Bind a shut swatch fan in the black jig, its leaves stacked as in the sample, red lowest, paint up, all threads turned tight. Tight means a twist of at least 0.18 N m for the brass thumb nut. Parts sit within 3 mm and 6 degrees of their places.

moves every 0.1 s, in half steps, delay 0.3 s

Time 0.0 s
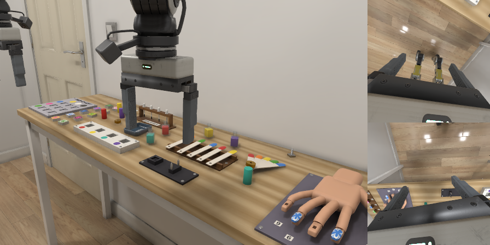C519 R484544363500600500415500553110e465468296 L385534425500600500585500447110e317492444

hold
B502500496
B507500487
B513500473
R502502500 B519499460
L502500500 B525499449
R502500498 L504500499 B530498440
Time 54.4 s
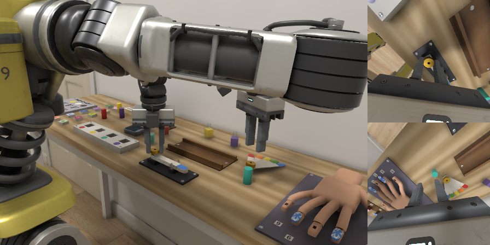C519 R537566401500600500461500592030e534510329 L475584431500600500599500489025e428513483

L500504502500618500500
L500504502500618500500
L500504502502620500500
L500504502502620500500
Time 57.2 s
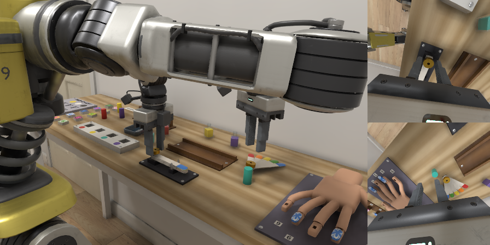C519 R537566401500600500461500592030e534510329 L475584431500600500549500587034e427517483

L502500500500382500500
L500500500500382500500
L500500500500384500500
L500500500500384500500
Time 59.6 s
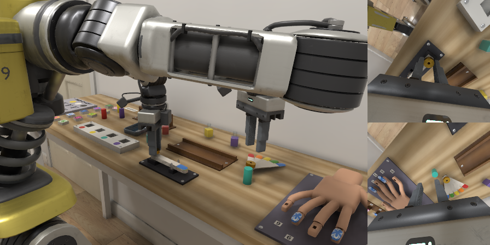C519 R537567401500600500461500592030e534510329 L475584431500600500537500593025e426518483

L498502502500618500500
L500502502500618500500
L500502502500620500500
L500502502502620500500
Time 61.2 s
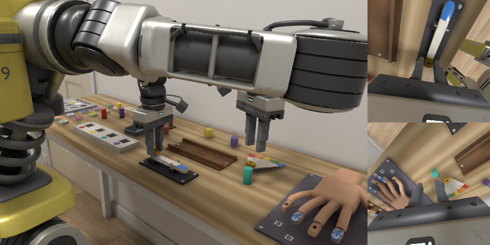C519 R537566401500600500461500592030e534510329 L475584431500600500440500420024e429508482

L500502500500400502500
L500502500500380500500
L500502500500378500500
L500502500500378500500
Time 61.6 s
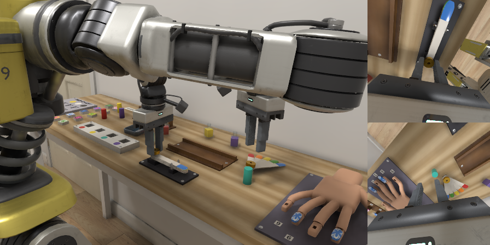C519 R537566401500600500461500592030e534510329 L475584431500600500447500415024e429508482

L502500500500378500500
L500498498500380500500
L500498500500382500500
L500500500500382500500
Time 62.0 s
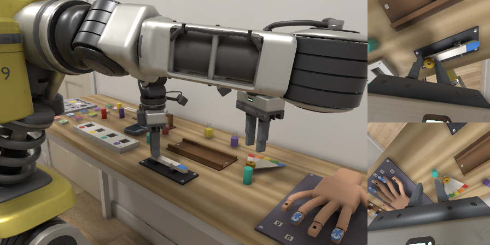C519 R537567401500600500461500592030e534510329 L475584431500600500533500406034e429510483

L500500500500380500500
L500500500500380500500
L500500500500382500500
L500500500500382500500
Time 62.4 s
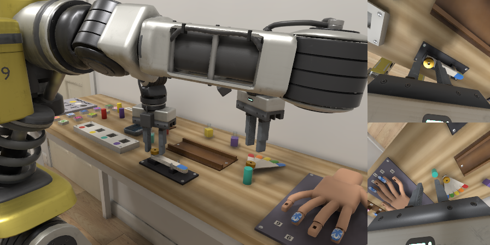C519 R537566401500600500461500592030e534510329 L475584431500600500590500457034e428512483

L500500500500380500500
L500500500500380500500
L500500500500380500500
L500500500502382500500
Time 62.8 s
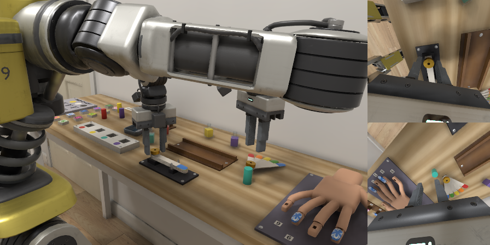C519 R537566401500600500461500592030e534510329 L475584431500600500585500553034e427515483

L500500500502382500500e500508498
L500500498500380500500
L500500498500380498500
L500500500500382500500
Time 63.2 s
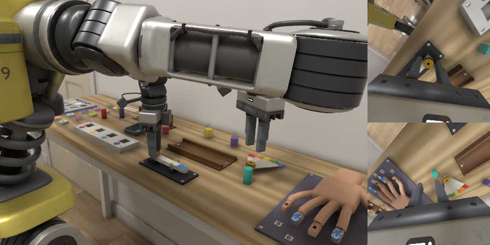C519 R537566401500600500461500592030e534510329 L475584431500600500511500599034e426519483

L500500500500382500500
L500500502500380500500
L500500500500380500500
L500500500500380500500
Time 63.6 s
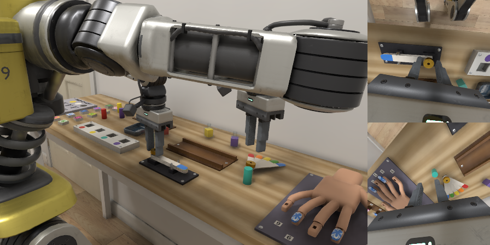C519 R537566401500600500461500592030e534510329 L475584431500600500429500571034e426522483

L500502500500390500500
L500500500500432500500
L500500500500484500465
L500500500500546500500
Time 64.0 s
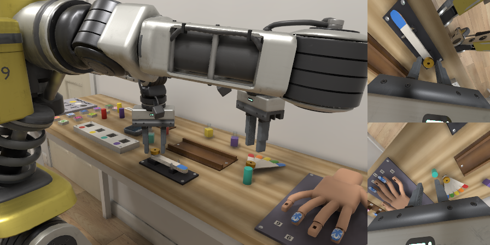C519 R537566401500600500461500592030e534510329 L475584431500600500401500488034e424527482

L500500500500594500500
L500502500500616500500
L500502500500620500500
L500502500500620500500
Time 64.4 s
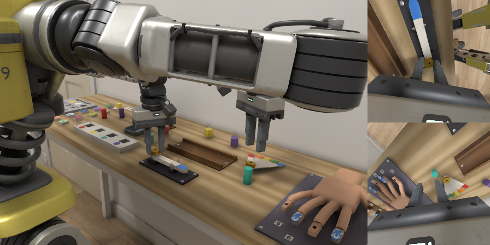C519 R537566401500600500461500592030e534510329 L475584431500600500404500473024e424528482

L498502500502618500500
L498502500502618500500
L498502500500620502500
L498502500500620502500
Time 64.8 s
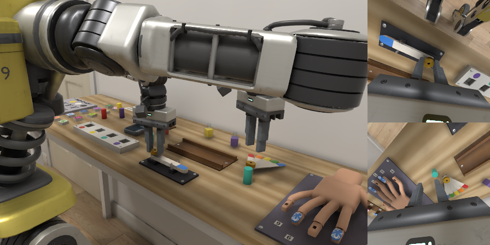C519 R537566401500600500461500592030e534510329 L476584431500600500418500558024e425523483

L498502500500618500500
L498502500500618500500
L498502500500620502500
L498502502502620502500
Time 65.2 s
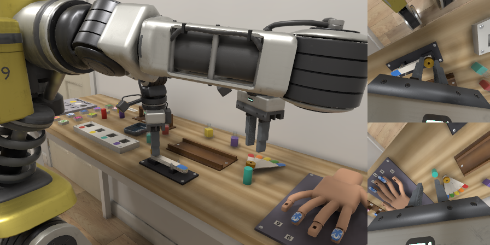C519 R537567401500600500461500592030e534510329 L476584431500600500494500600024e426519483

L498502502502620500500
L498502502500620500500
L498502502500618502500
L500502502502618502500
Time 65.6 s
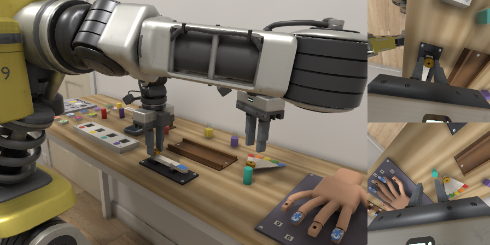C519 R537567401500600500461500592030e534510329 L476584431500600500574500567024e427515483

L500502502502620500500
L500502502500620500500
L500502502500618500500
L500502502500618500500
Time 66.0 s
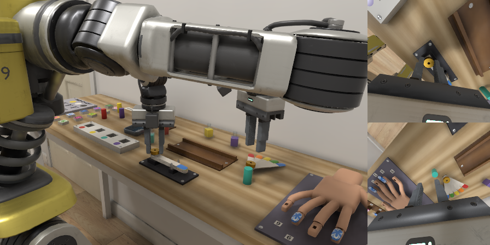C519 R537567401500600500461500592030e534510329 L475584431500600500599500485024e428512483

L500502502502620500500
L500502502502620500500
L500502502500620500500
L500502500500620500500
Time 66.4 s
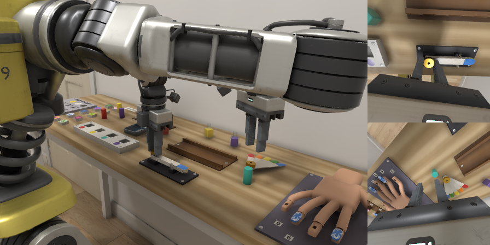C519 R537566401500600500461500592030e534510329 L475584431500600500550500413024e429510483

L500502500500610500500
L500502500500568500500
L500502500500526500500
hold
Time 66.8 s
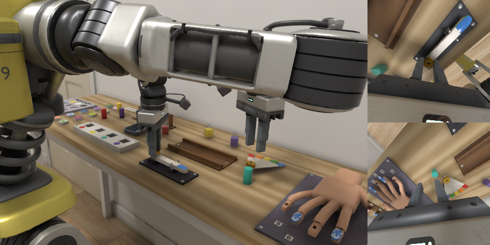C519 R537566401500600500461500592030e534510329 L475584431500600500463500407024e429508482

hold
L500502500500452500510
L500502500500406500500
L500502498500388500500
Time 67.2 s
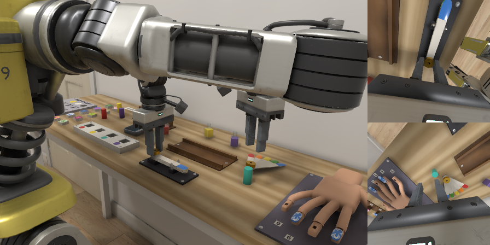C519 R537566401500600500461500592030e534510329 L475584431500600500436500423024e429507482

L500500498500388500500
L502498500500390500500
L502498502500390500500
L500500500500390500500
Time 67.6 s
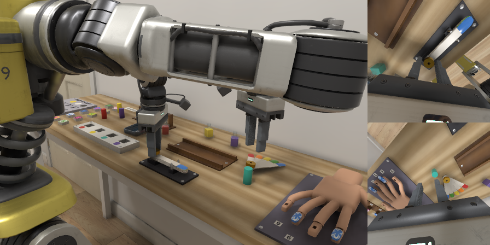C519 R537567401500600500461500592030e534510329 L475585431500600500486500401034e429509482

L500500500500390500500
L500500500500388500500
L500500500500388500500
L500500500500390500500
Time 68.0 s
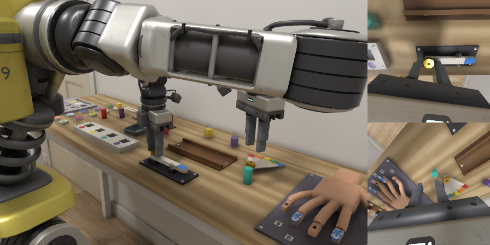C519 R537566401500600500461500592030e534510329 L475584431500600500564500423034e429511483

L500500500500390500500
L500500500500390500500
L500500500500390500500
L500500500500388500500
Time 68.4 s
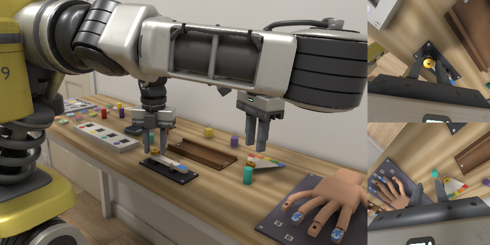C519 R537566401500600500461500592030e534510329 L475584431500600500600500495034e428513483

L500500500502388500500
L500500500500390500500
L500500500500390498500
L500500500500390500500e498508500
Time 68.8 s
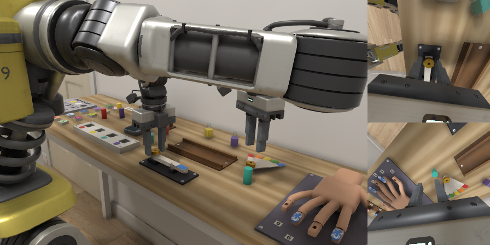C519 R537566401500600500461500592030e534510329 L475584431500600500571500571034e427516483

L500500498500390500500
L500500500500390500500
R500500500 L500500500500388500500
L500500500500388500500
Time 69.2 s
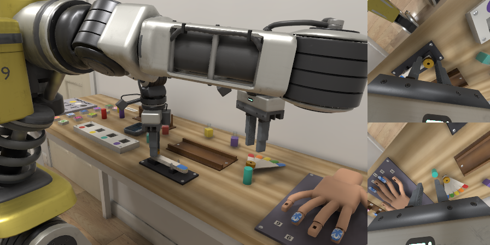C519 R537567401500600500461500592030e534510329 L475584431500600500495500600034e426519483

L500500500500390500500
L500500500500390500500
L500500500500390500500
L500500500500390500500
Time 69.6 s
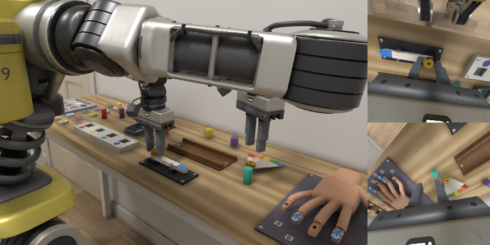C519 R537566401500600500461500592030e534511329 L475584431500600500423500563034e425522483

L500502500500396500500
L500500500500434500500
L500500500500486500466
L500500500500548500500
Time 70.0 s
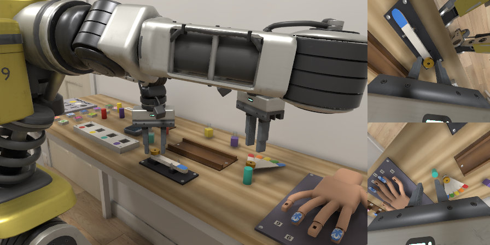C519 R537567401500600500461500592030e534511329 L475584431500600500401500486034e424527482

L500500500500594500500
L500500500500614502500
L500500500500620500500
L500500500500620500500
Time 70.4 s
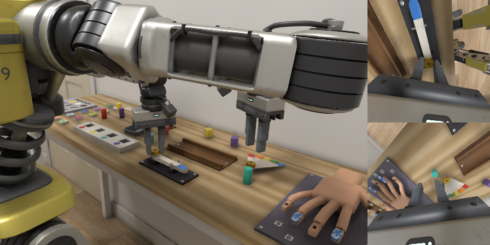C519 R537567401500600500461500592030e534511329 L475584431500600500404500473024e424528482

L500500500502620500500
L500500500502620500500
L500500502500618500500
L500500502500618500500
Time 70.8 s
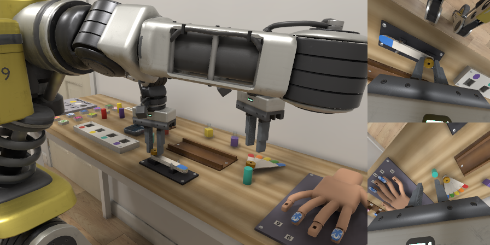C519 R537567401500600500461500592030e534511329 L475584431500600500417500557024e425523483

L500500502500620500500
L500500500500620500500
L500500500500618500500
L500500500500618500500
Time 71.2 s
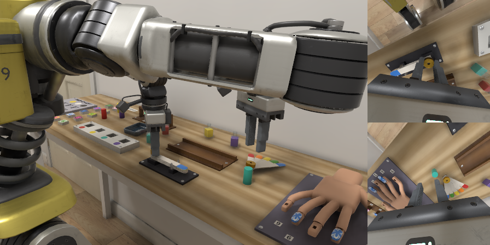C519 R537567401500600500461500592030e534511329 L475584431500600500481500598024e427519483

L500500500500620500500
L500500500500620500500
L500500500500620500500
L500502500500620500500
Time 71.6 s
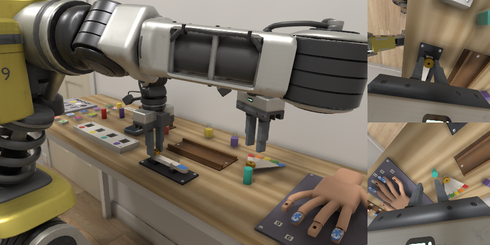C519 R537567401500600500461500592030e534511329 L475584431500600500573500568024e427515483

L500502500500620500500
L500502500500618500500
L500502500500618500500
L500502500500620500500
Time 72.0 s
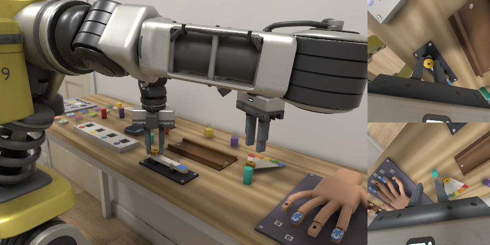C519 R537567401500600500461500592030e534511329 L475585431500600500599500485024e428512483

L500502500500620500500
L500502500500620500500
L500502500500620500500
L500502500500618500500
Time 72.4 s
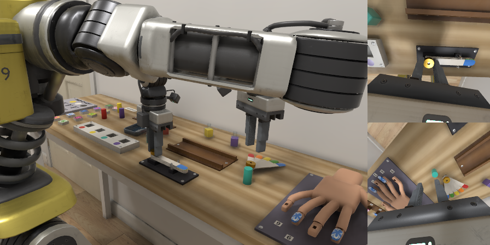C519 R537567401500600500461500592030e534511329 L475585431500600500550500414024e429510482

L500502500500610500500
L500502500500570500500
L500502500500526500500
hold
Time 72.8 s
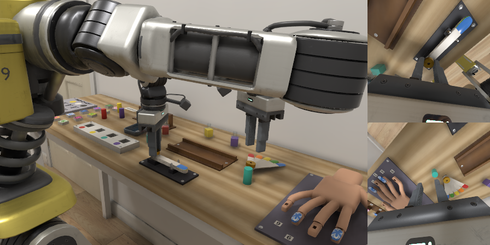C519 R537567401500600500461500592030e534511329 L475585431500600500464500407024e429508482

hold
L500502500500450500510
L500502500500402500500
L500500500500386500500
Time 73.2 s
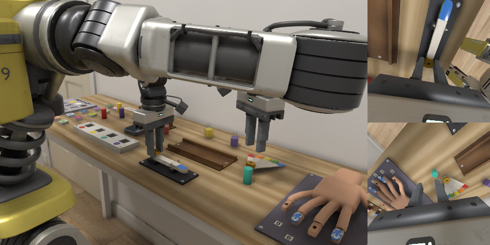C519 R537567401500600500461500592030e534511329 L475585431500600500437500423024e429508482

L500498500500386500500
L500498500500384500500
L500500500500384500500
L500500500500386500500
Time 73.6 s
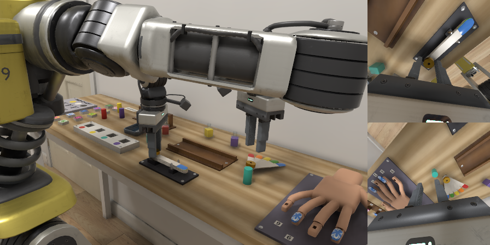C519 R537567401500600500461500592030e534511329 L475585431500600500489500401034e429509482

L500500500500386500500
L500500500500384500500e500502500
L500500500500384500500
L500500500500386500500
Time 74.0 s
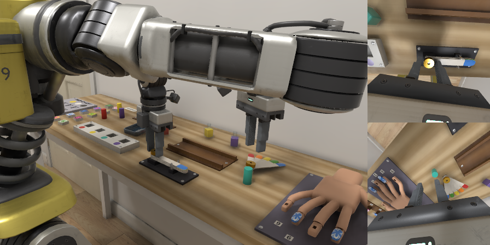C519 R537567401500600500461500592030e534511329 L475585431500600500560500420034e429511482

L500500502500386500500
L500500502500384500500
L500500500500384500500
L500500500500384498500
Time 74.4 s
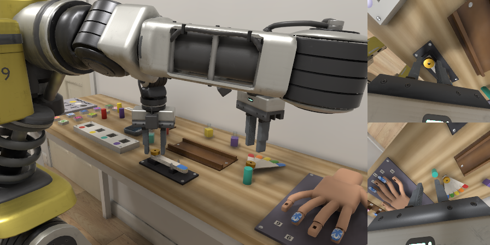C519 R537567401500600500461500592030e534510329 L475585431500600500600500505034e428512483

L500500500500384500500
L500500500500386500500
L500500498500394500500
L500500498500434500500
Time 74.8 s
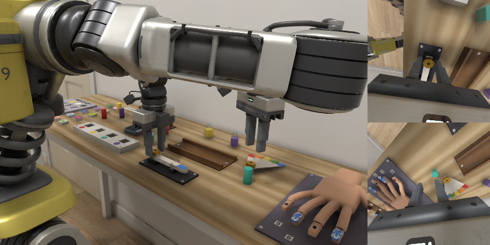C519 R537567401500600500461500592030e534510329 L475585431500600500561500579034e427515483

L500500500500484500466
L500500500500542500500
L500500500500588500500
L500500500502608500500
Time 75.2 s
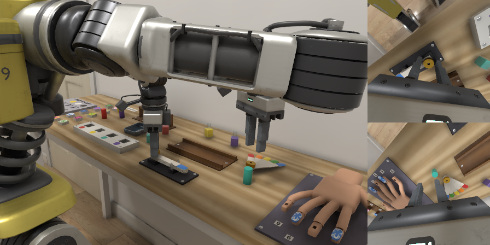C519 R537567401500600500461500592030e534510329 L475585431500600500494500600034e427518483

L500500500500612500500
L500500500500612500500
L500500500500612500500
L500500500500612500500
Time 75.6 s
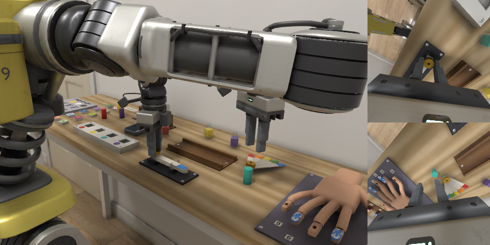C519 R537567401500600500461500592030e534510329 L475585431500600500545500589024e427516483

L500500500500610500500
L500500500500610500500
L500500500500612500500
L500500500500612500500
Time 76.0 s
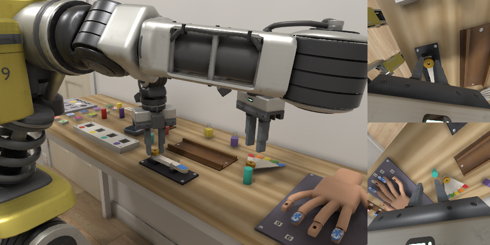C519 R537567401500600500461500592030e534510329 L475585431500600500597500526024e428513483

L500500500500612500500
L500502500500612500500
L500502500500612500500
L500502500500610500500
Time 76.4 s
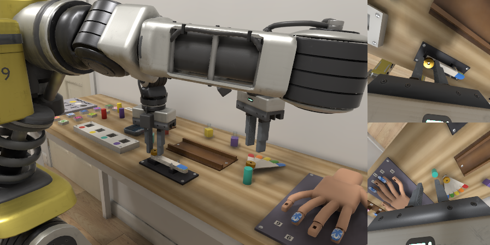C519 R537567401500600500461500592030e534510329 L475585431500600500584500446024e429511483

L498502500500604500500
L498500500500566500500
L500500500500524500500
hold
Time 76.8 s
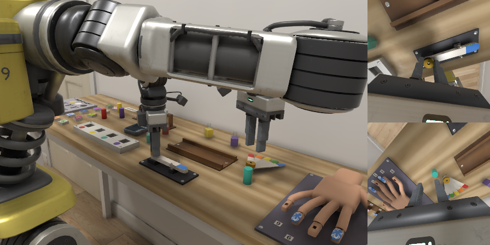C519 R537567401500600500461500592030e534510329 L475585431500600500526500403025e429509482

hold
L500500500502524500500
L500500500502544500500
L500500500500534500500
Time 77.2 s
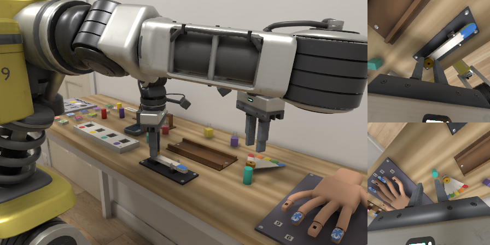C519 R537567401500600500461500592030e534510329 L475585431500600500487500401024e429508482

hold
L500500500500504500500
hold
L500500500500506500500
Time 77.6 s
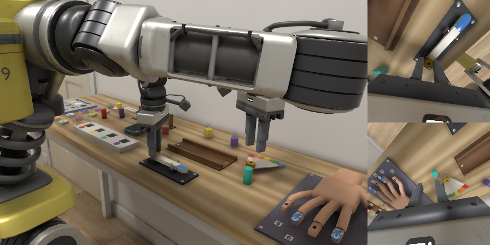C519 R537567401500600500461500592030e534510329 L475585431500600500468500405024e429508482

L500500500500524500500
L500500500500542500500
L500500500500534500500
hold
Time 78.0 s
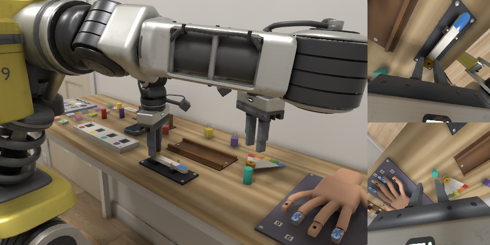C519 R537567401500600500461500592030e534510329 L475585431500600500466500406024e429508482

hold
L500500500500502500516
hold
hold
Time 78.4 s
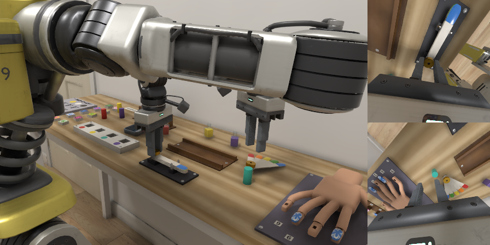C519 R537567401500600500461500592030e534510329 L475585431500600500448500414024e429508482

hold
L500494500
L498464502
L495428507502496500500
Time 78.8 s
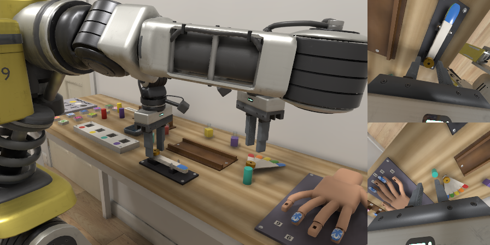C519 R537567401500600500461500592030e534510329 L475585431500600500448500415040e429508482

L477408521500482500500
L460408536500468500500
L459424538500468500500
L466446529500474500500
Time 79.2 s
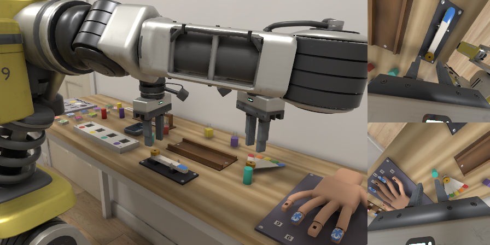C519 R537567401500600500461500592030e534510329 L474574432500600500450500413040e428503483

L480472517500484502500
hold
hold
hold
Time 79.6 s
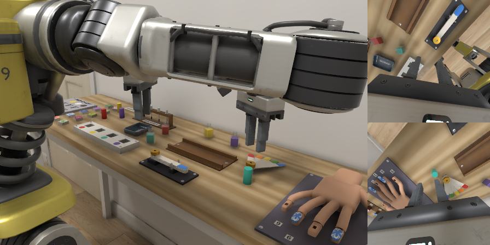C519 R537567401500600500461500592030e534510329 L467560439501600500468500405040e418493490

hold
hold
hold
hold
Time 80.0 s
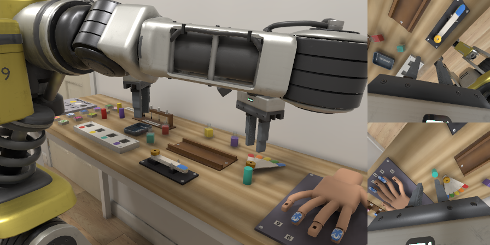C519 R537567401500600500461500592030e534510329 L466559439500600500471500404040e417493491

hold
hold
hold
hold
